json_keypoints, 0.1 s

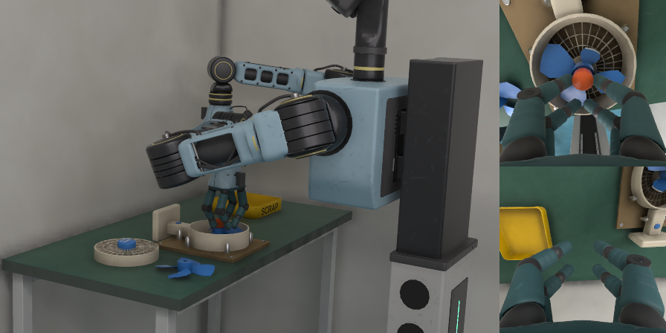R 539 -230 176, 0 0 -100, 0 100 0, 26, tips 19 -21 131, 19 21 131, -19 21 131, -19 -21 131. L 397 -43 64, 0 1 -100, -18 -98 -1, 21, tips 19 18 131, 19 -19 131, -19 -9 128, -19 9 128. Base. Camera -572 1534 532, 49 -85 -18, -86 -51 4
{"right": {"points": [539.3, -229.6, 295.8, 539.0, -252.6, 175.8, 539.1, -206.6, 175.8], "thumb": [18.6, -21.0, 131.3], "index": [18.6, 21.1, 131.1], "middle": [-18.6, 21.1, 131.1], "ring": [-18.6, -21.2, 131.2]}, "left": {"points": [396.7, -43.3, 184.0, 393.2, -62.8, 63.9, 400.4, -22.5, 64.1], "thumb": [18.7, 18.4, 131.0], "index": [18.6, -18.7, 131.3], "middle": [-18.6, -9.3, 128.3], "ring": [-18.6, 8.8, 128.4]}, "base": [0.0, 0.0, 0.000]}

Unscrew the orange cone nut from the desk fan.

{"right": {"points": [539.1, -229.4, 296.0, 538.8, -252.6, 176.1, 538.9, -206.5, 176.0], "thumb": [18.6, -21.0, 131.7], "index": [18.6, 20.6, 131.4], "middle": [-18.6, 20.6, 131.4], "ring": [-18.6, -20.6, 131.4]}, "left": {"points": [396.9, -41.9, 184.5, 391.7, -62.3, 64.3, 402.0, -20.1, 64.6], "thumb": [18.7, 20.4, 131.1], "index": [18.6, -20.8, 131.3], "middle": [-18.6, -9.8, 128.3], "ring": [-18.6, 9.8, 128.9]}}
